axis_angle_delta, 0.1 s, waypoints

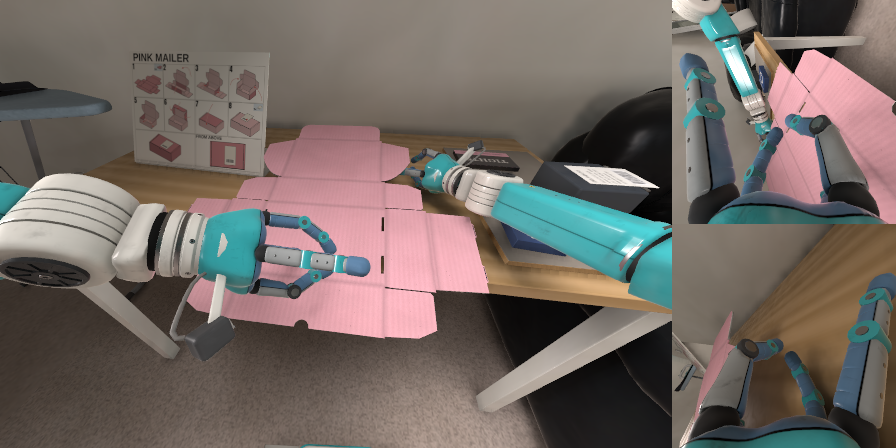R 698 -176 786, 91 37 -19, -21 3 -98, 7, tips 0 -10 123, 95 0 109, 0 10 123, -96 0 109. L 339 23 833, 25 -88 -39, -73 9 -68, 8, tips 0 11 123, 92 0 113, 0 -11 123, -94 0 111. Base. Head 2 40. Camera 162 3 1035, 77 3 -64, 4 -100 0

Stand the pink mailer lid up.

right position: 0.0 0.0 0.0; gripper: 0.8; thumb: 0.0 0.0 0.0; index: 0.2 0.0 -0.2; middle: 0.0 0.0 0.0; ring: 0.0 0.0 0.0
left position: 4.0 -7.2 0.2; rotation: -0.53 -0.60 -0.61 11.0; thumb: 0.0 0.0 0.0; index: 0.5 0.0 -0.4; middle: 0.0 0.0 0.0; ring: -0.3 0.0 -0.2
base: -0.1 0.0 0.0
head: -0.4 -0.6
